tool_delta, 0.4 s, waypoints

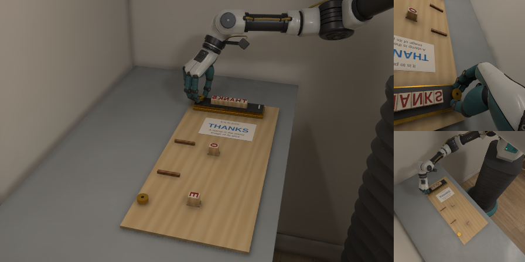R 18 609 1172, 0 100 0, -74 0 -67, 21, tips 15 27 125, 24 64 126, 7 64 126, -10 40 66, -22 40 59. Base. Camera 654, 1 53 85, 100 -1 0

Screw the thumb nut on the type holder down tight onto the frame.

R500500501500501557483t501508498i499497499m499496498r500500496l501500497 B500500500
